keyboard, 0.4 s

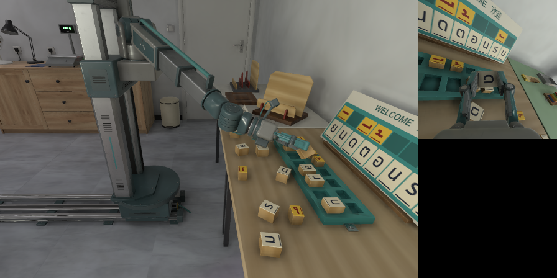R 278 307 561, 91 25 -33, -15 -56 -82, 39. Base. Camera 421, 1 46 89, 100 -1 0

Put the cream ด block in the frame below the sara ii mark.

> d8 f1 w17 k3 q15 j6 x10
